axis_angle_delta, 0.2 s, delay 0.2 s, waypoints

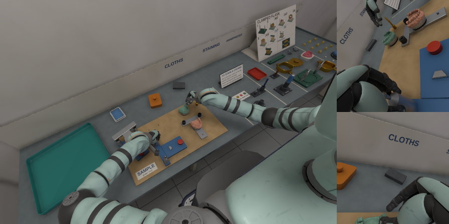R 550 -113 105, 25 40 -88, 86 -52 0, 5, tips 13 27 104, 13 52 105, 6 37 62. L 442 158 73, 1 2 -100, -64 77 0, 15, tips 11 -27 104, 20 -55 105, 4 -55 104. Base. Camera 63 234 827, 54 -24 -80, -50 -86 -8

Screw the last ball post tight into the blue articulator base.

right position: 0.0 -0.1 0.0; rotation: 0.05 0.06 -1.00 0.4; gripper: 0.5; thumb: -0.1 0.0 0.0; index: 0.0 0.0 0.0; middle: 0.0 0.0 0.0
left position: 0.1 0.0 0.0; rotation: 0.00 0.02 -1.00 34.6; gripper: 0.0; thumb: 0.3 -1.1 -0.3; index: 0.0 0.6 -0.2; middle: 0.0 0.5 -0.2
base: 0.0 0.0 0.0
